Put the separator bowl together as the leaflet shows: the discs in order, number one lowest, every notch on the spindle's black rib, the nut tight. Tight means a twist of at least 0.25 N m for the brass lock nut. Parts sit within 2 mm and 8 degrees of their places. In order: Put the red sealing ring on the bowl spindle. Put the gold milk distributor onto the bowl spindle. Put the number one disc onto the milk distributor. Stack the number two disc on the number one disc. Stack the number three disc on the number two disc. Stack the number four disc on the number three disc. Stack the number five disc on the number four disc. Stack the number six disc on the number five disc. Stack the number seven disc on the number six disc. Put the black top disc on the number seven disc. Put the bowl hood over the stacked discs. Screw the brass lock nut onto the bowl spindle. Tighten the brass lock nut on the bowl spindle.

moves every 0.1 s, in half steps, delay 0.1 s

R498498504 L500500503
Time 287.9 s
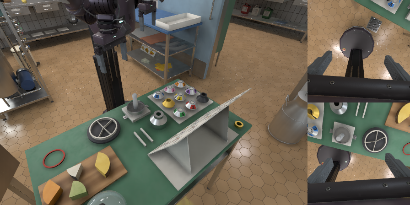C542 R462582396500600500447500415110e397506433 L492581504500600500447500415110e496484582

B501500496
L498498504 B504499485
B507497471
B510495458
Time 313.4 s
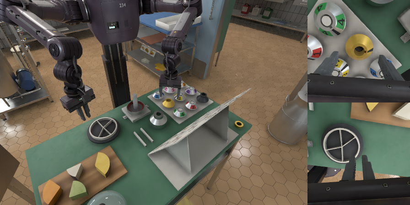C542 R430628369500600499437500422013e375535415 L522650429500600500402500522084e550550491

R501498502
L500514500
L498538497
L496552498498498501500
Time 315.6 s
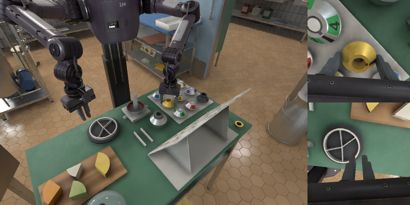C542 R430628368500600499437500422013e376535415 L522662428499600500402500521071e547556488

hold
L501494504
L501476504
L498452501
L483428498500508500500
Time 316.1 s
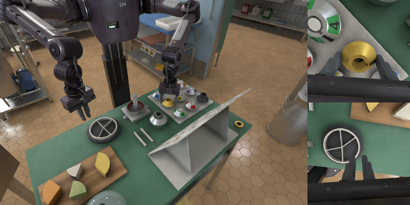C542 R430628368500600499437500422013e376535415 L522660428499600500402499521071e548555489

L462410494500518500500
L436410486500530500500e467448473
L410420478500542500500
L398430475502548499500
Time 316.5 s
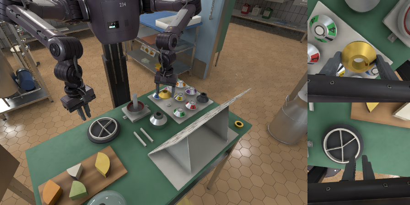C542 R430628369500600499437500422013e375535415 L511640425499600500408500538071e543543485

L392440474500548500500e422452451
L388460472500548500500e412458451
L389482474500544500500e411482453
L413506481498532501500e428504462
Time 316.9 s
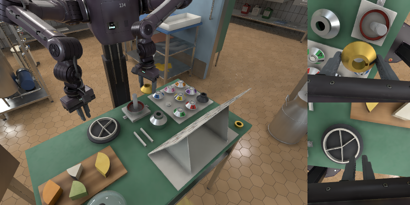C542 R430628368500600499437500422013e376535415 L486630419500600501428500570071e525535474

L449520489498520501500
L479516496498510501500
R504496505
hold
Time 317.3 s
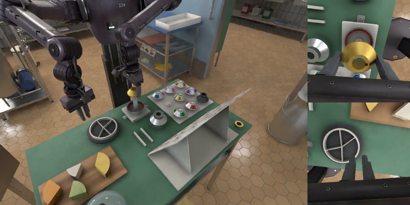C542 R430628368500600499437500422013e376535415 L475633416500600500438500579071e519536471

L501498504500500500500
L498502504
L498520504
L500538503500498500500
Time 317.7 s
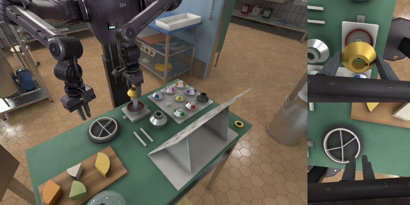C542 R430628368500600499437500422013e376535415 L475633416500600500438500579071e519537471

L502546503
L501550504
L501550504
L501548504
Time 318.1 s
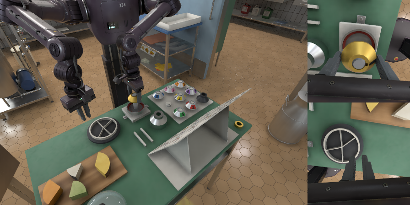C542 R430628368500600499437500422013e376535415 L475645416500600500438500578071e518545469

L500544503
L500542503500500500510
L501524504
L501506504
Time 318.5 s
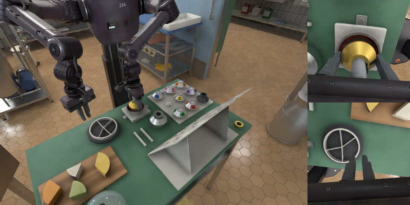C542 R430628368500600499437500422013e376535415 L475655416500600501438499578071e516550468

hold
hold
hold
hold
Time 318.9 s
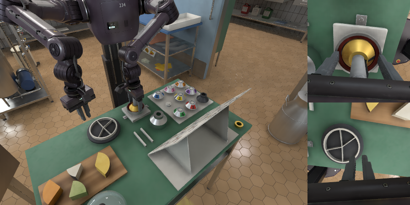C542 R430628368500600499437500422013e376535415 L475655416500600500438500578081e516550468

hold
hold
L500466503e498476501
L501430502e505456506
L504404505e513444513
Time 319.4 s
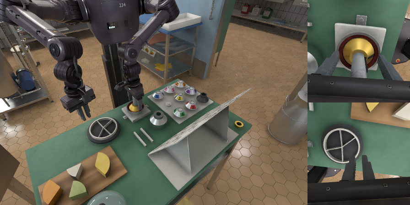C542 R430628368500600499437500422013e376535415 L475650416500600500438500578081e517548468

L513394507500502500503e516440518
L549416508500510500500e532448526
L590450512501518502500e548462533
L612484515501524502500
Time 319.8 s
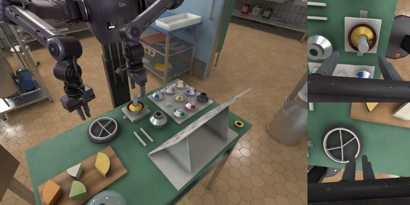C542 R430628368500600499437500422013e376535415 L483631417500600500442500582081e522535473

L619506514500524500500
L618518516502524499500
L615524515502526499500
L615526515499526498500
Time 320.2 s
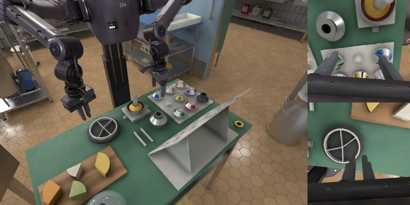C542 R430628368500600499437500422013e376535415 L509633419499600501459499591084e535532482

L616526517499524498500
L618526516500524500500e539534525
L617526514500524500500e539546525
L613530516500524500500e530544520
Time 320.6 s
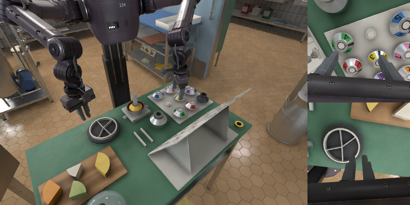C542 R430628368500600499437500422013e375535415 L535639422500600501477499597084e545536489

L605534515499524498500e521544511
L570542512499520498500e511544501
L533546507499516498500e497534490
L510528503e493522488
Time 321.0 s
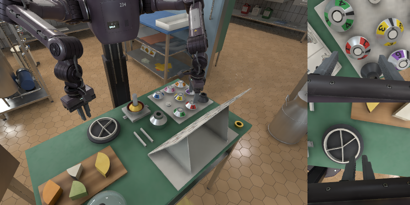C542 R431628368500600499437500422013e375535415 L554648424500600500493500600084e551545493

Le493508490
hold
hold
L500498503500500500500
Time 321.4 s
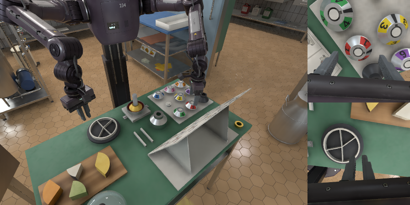C542 R430628368500600499437500422013e375536415 L555650424500600500496500600084e550547492

hold
L500514503
L498538501
L498552501e491550484
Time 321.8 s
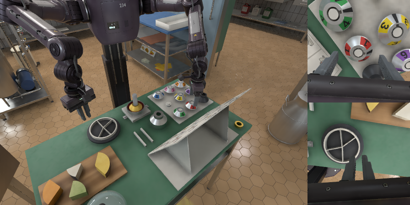C542 R430628369500600499437500422013e375535415 L555653424500600500496500600084e550548492

L498548501
L499532506
L500512503
L500500503
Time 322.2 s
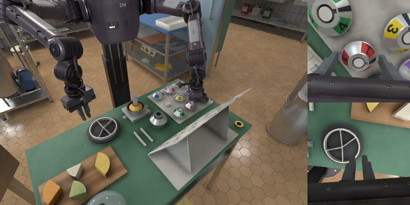C542 R430628368500600499437500422013e375535415 L555662424500600500496500600084e549556490

hold
L500498503500500500474
L500498503
hold
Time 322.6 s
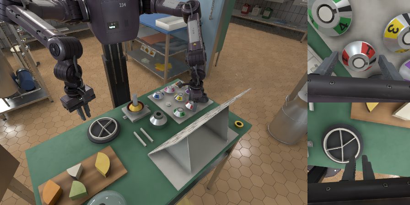C542 R430628368500600499437500422013e375535415 L555662423500600500496500600084e549556490

hold
hold
hold
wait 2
L500476503
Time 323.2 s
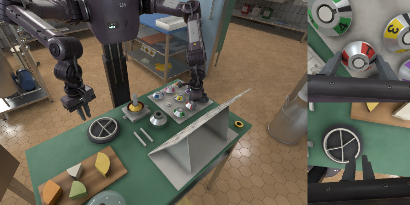C542 R430628368500600499437500422013e375535415 L555662424500600500496500600070e549556490

L495452504
L476434501500494500500
L449428499500488500500
L416436496500482500500
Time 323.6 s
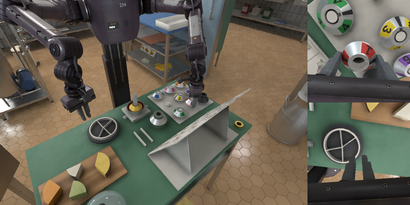C542 R430628368500600499437500422013e375535415 L552653423500600500494500600070e551551492

L391452493501476502500
L381460490501474502500
L380460488500474500500e461478462
L379460490500472500500e454470460
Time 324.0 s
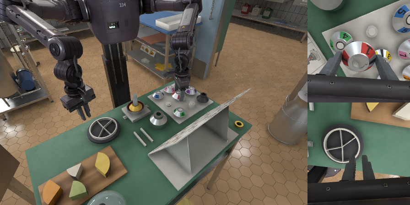C542 R430628368500600499437500422013e375535415 L530641421500600500477500597070e548547489

L380460491500472500500e444466457
L378462492500472500500e436466456
L379468490498472501500e432472457
L379478490500474503500e429488456
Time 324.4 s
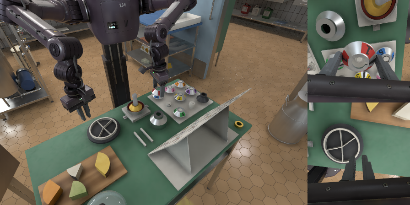C542 R430628368500600499437500422013e375535415 L503632419501600500457500590070e537538481

L383490492501474502500e420492458
L412510494500480500500e434504467
L446522499498488501500e457514477
L476516501e481514489
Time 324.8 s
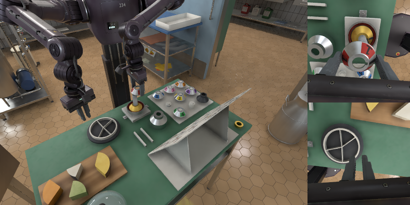C542 R430628368500600499437500422013e376535415 L478631416501600501441500581070e521536472

hold
L502498503500500500500
L501498504
L500502503
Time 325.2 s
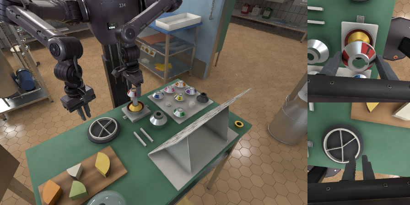C542 R430628368500600499437500422013e376535415 L475633416500600500439500579070e519538471

L500518503
L502536503
L502548503
L502550503500500500500
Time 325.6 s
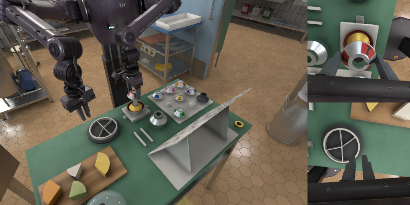C542 R430628368500600499437500422013e376535415 L475637416500600501439500579070e519540470

L501550504
L501550504
L500548503
L500542503500498500510
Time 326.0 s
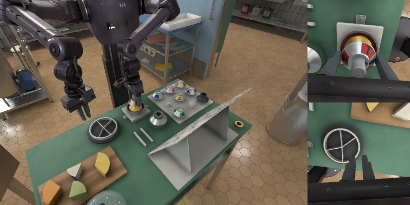C542 R430628368500600499437500422013e376535415 L475651416500600501439499579070e517549468

L501524504
hold
hold
hold
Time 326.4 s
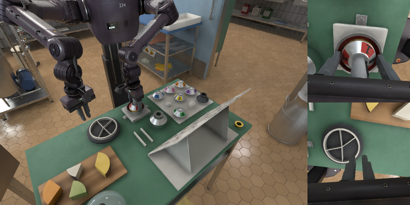C542 R430628368500600499437500422013e376535415 L475655416500600501438499579080e516551468

hold
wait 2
L501468502
L501434502e504458505
L504406505e507442510
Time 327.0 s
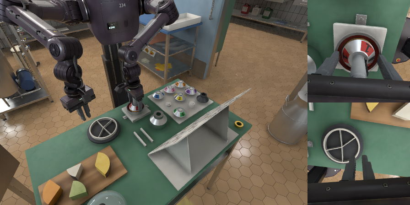C542 R430628368500600499437500422013e376535415 L475653416500600501438499579080e517550468

L510394513500500500503e515440516
L534416534500496500500e542452528
L565448559500492500500e574470544
L583480572501490502500e587484554
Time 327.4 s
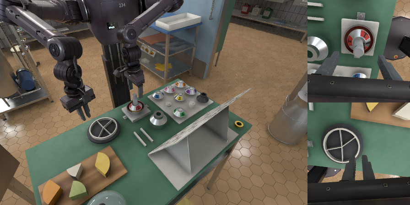C542 R430628368500600499437500422013e376535415 L479632419501600500437500578080e523537473

L591504579501488502500e585496561
L589516580500488500500e581504566
L585520578500488500500e574508570
L585520578502488499500
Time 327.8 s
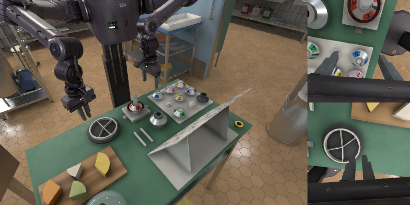C542 R431628369500600499437500422013e376535415 L498632435500600500431500572083e543535488

L586522580502488499500
L586522580500490500500
L588522579500490500500e548510592
L588522579500488500500
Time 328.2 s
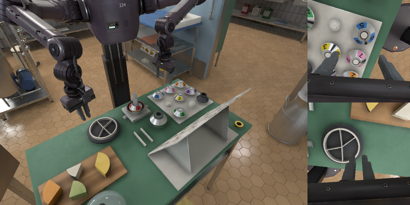C542 R430628368500600499437500422013e375535415 L517637452500600500425500566083e558538507

L585522578500488500500
L584526577502488499500
L578530569500488497500
L551538547499490498500e510532555
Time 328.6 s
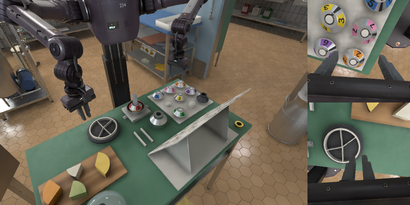C542 R430628369500600499437500422013e376535415 L537642469500600500419500559083e566542530

L524544525500494500500e504530515
L509528508502496499500
L501508502
hold
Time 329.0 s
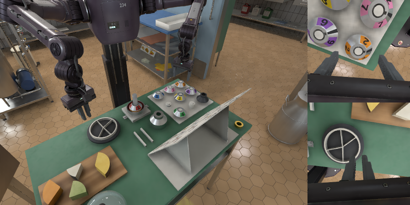C542 R431628369500600499437500422013e376536415 L545650476500600500416500554083e567548538

hold
hold
hold
L499524498498500501500e502518493
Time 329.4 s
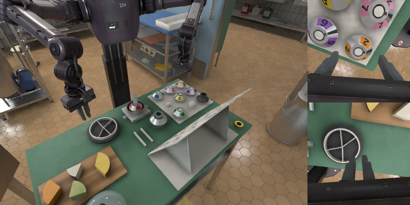C542 R430628369500600499437500422013e376535415 L545650476501600500416500554083e567548538

L499550498e502534486
L500554503
L500540503
L498520501
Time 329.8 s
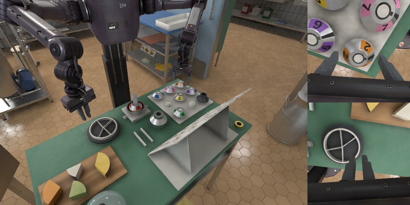C542 R430628368500600499437500422013e376536415 L545660475500600500416500554083e568553535

hold
hold
L500498503500500500474
hold
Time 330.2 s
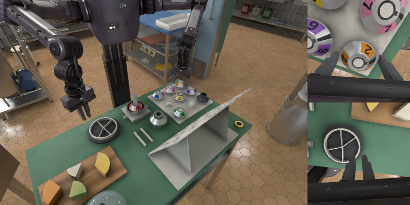C542 R430628369500600499437500422013e376536415 L545662475500600500416500554083e568554535

hold
hold
L498498501
hold
